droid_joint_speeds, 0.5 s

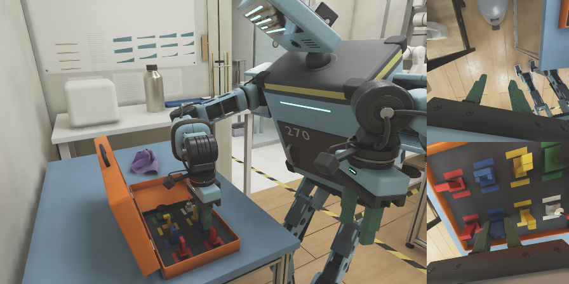R joints 103 17 -82 90 76 -93 81, 509 -38 850, 0 0 -100, -17 -99 0, 25. L joints 130 65 -89 121 100 -97 27, 421 302 998, 0 0 -100, -50 -87 0, 44. Torso joints 395. Base. Camera 832 462 1293, -55 -76 -34, -80 59 -3

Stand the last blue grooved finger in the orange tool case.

[-0.03, -0.01, -0.02, -0.02, -0.03, 0.02, -0.02, 0.85, 0.00, 0.00, 0.00, 0.00, 0.00, 0.00, 0.00, 0.60, 0.000, 0.000, 0.000, 0.000]
